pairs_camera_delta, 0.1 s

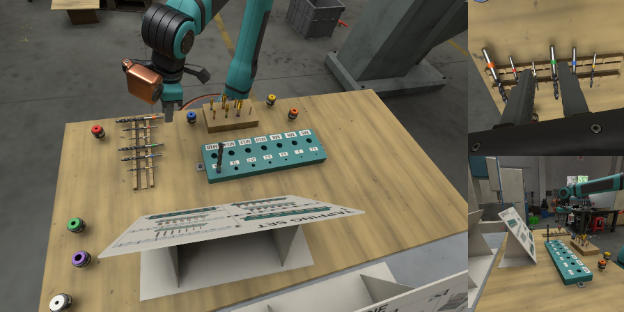R -183 -117 647, -24 58 78, 36 80 -49, 25. Camera 627, 11 -55 -83

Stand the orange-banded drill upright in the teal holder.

position x=-51 y=-16 z=+35 rotation rx=+4.8 ry=+12.4 rz=-5.3
